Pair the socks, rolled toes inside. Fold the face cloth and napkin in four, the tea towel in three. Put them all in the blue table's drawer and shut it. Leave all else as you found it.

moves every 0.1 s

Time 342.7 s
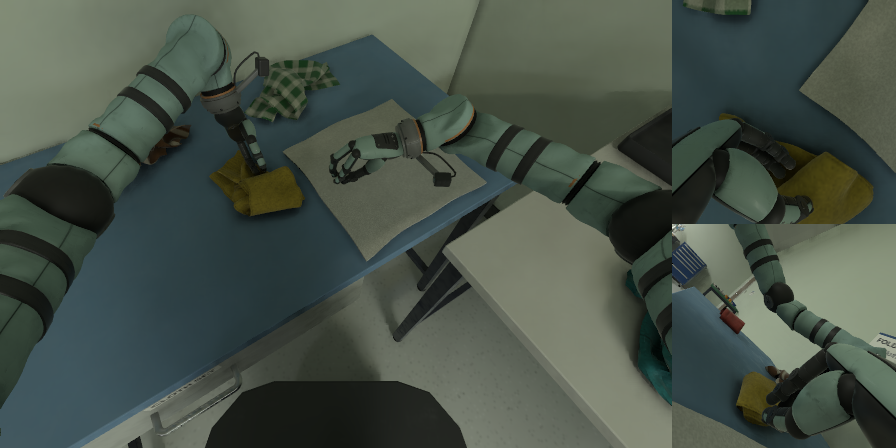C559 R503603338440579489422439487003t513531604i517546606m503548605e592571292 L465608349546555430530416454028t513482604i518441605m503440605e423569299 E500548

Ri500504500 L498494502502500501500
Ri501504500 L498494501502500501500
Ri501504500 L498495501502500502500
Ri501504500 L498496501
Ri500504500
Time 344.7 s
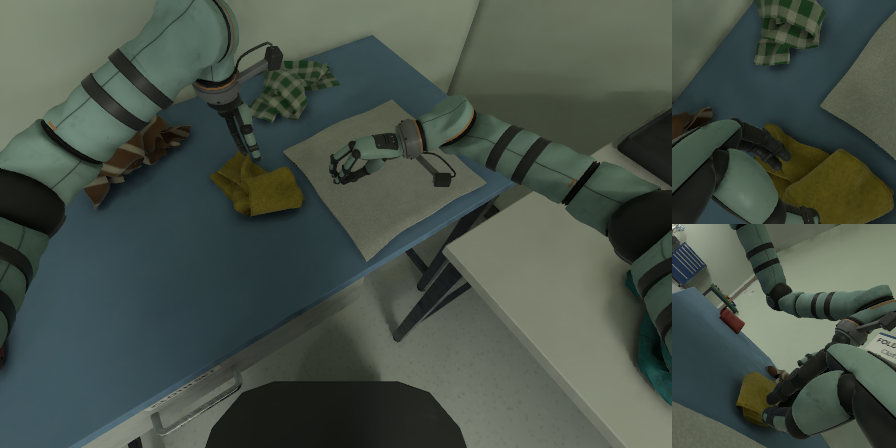C559 R503603338440579489422439487003t513531604i517546606m503548605e592572292 L464596346525588459545452425050t513492604i518430605m503429605e412566297 E500548

Ri501504500 L502498491512502507500e498507497
Ri501504500 L503498491511502507500e498505497
Ri500504500 L504498490511501507500e497502498
Ri500504500 L504498489512501507500e495497499
Ri500504500 L504499489512502507500e495494500
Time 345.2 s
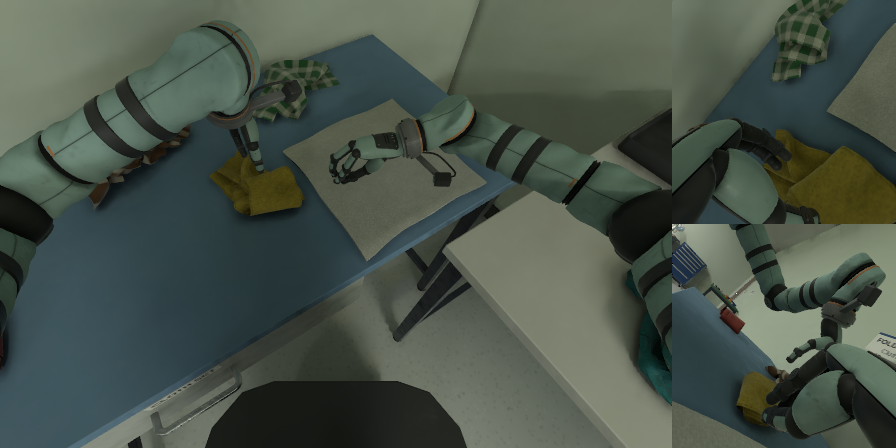C559 R503603338440579489422439487003t513531604i517546606m503548605e592572292 L465596342511597480548477415050t513492604i518430605m503429605e408566295 E500548

Ri500504500 L504499489512502507500
Ri500504500 L505499488512502506500
Ri500504500 L505500488512502506500
Ri501504500 L505501488512501507500e501494502
Ri501504500 L505501488511501507500e502489504
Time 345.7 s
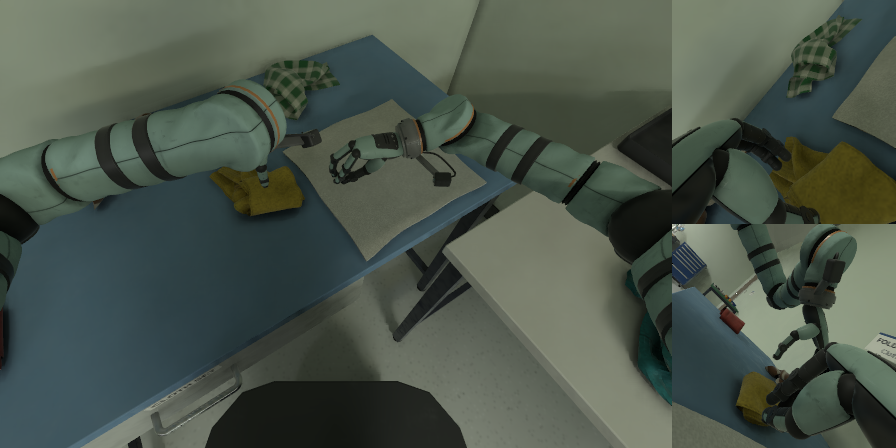C559 R503603338440579489422439487003t513531604i518546606m503548605e592572293 L467597337498600504546504411050t513492604i518430605m503429605e407564295 E500548

Ri501504500 L505501488511502506500e503494504
Ri500504500 L505502488510502505500
Ri500504500 L504501491507501504500
Ri500504500 L503500494504500502500e504495503
Ri500504500 L501499497502500501500
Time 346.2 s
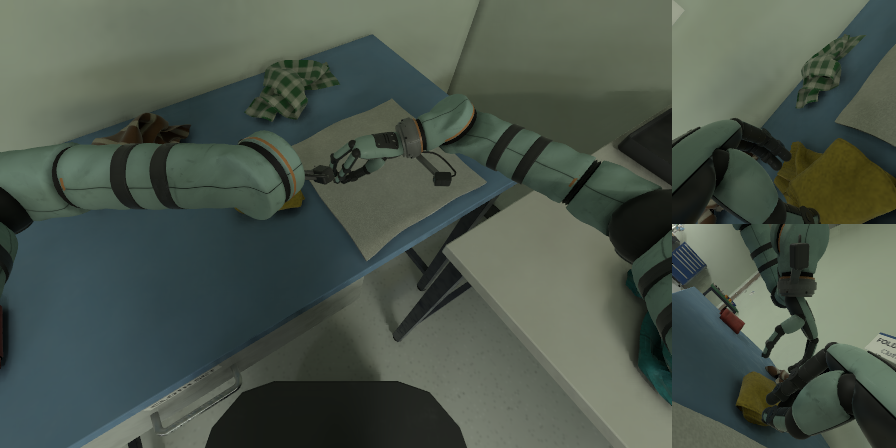C559 R503603338440579489422439487003t513531604i517546606m503548605e592572292 L469598333491598518544520412050t513492604i518430605m503429605e409561297 E500548

Ri500504500 L500498498
Ri500504500
Ri501504500
Ri501504500 L500499499t500503500i500497500m500497500
Ri501504500 L500501498502500501500
Ri500504500 L500504497504500501500
Ri500504500 L500508497505501502500
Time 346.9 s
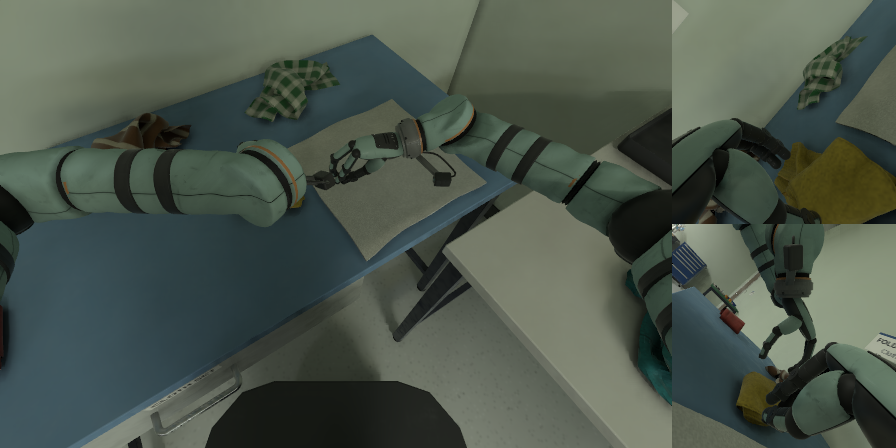C559 R503603338440579489422439487003t513531604i518546606m503548605e592572292 L469599333490597520543523413054t513494604i518427605m503427605e409561297 E500548

Ri500504500 L500510497505501503500
Ri500504500 L499510497504501502500
Ri500504500 L499511498503500501500
Ri500504500 L500511498502500501500
Ri501504500 L501511498
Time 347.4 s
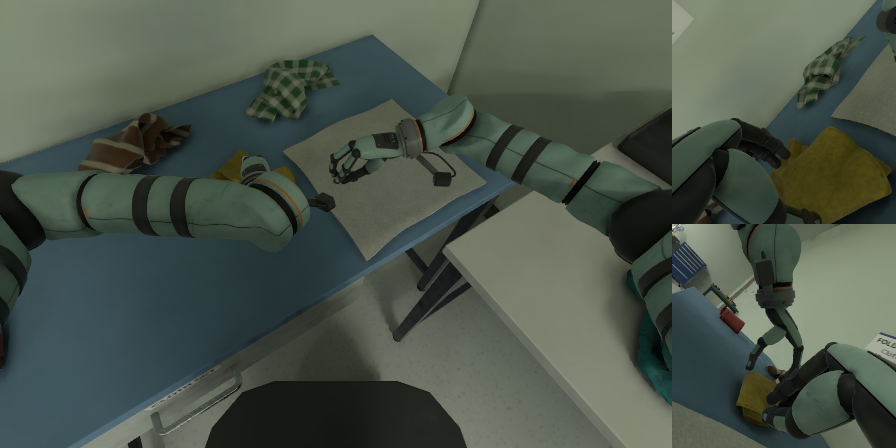C559 R503603338440579489422439487003t513531604i517546606m503548605e592571292 L469606333487595528541531414055t513495604i518427605m503426605e410567295 E500548

Ri501504500 L500511498
Ri501504500 L500511499
Ri500504500 L500511499
Ri500504500 L500509498
Ri500504500 L500506498
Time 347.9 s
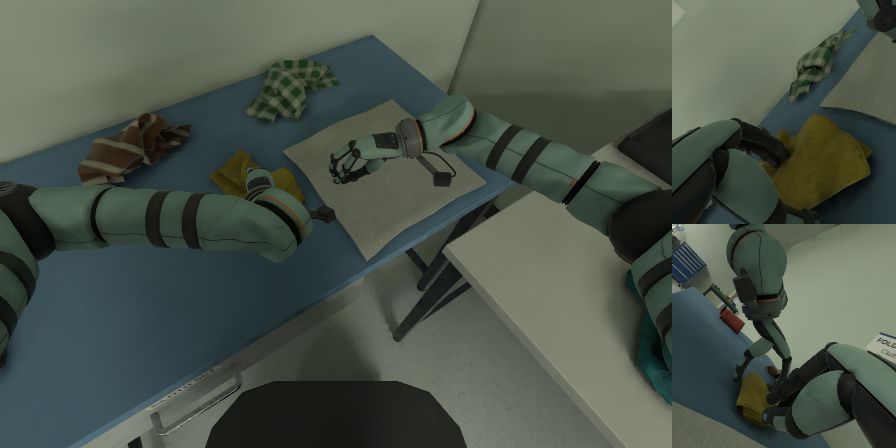C559 R503603338440579489422439487003t513531604i518546606m503548605e592571292 L469613333487595528541531414055t513495604i518427605m503426605e410571294 E500548

Ri500504500 L500503499
Ri500504500
Ri500504500
Ri501504500
Ri501504500
Ri501504500 Lt500494500i500505500m500504500
Ri500504500 L500499499m500505500
